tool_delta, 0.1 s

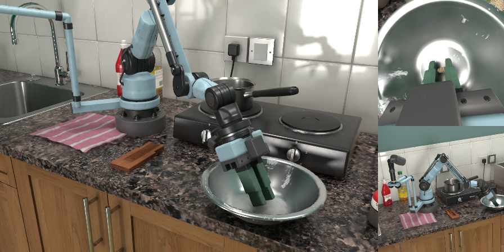R 143 370 579, 38 84 -39, -72 0 -69, 18. Camera 393, 0 36 93, 100 0 0

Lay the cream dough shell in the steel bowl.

R500500500500500500526
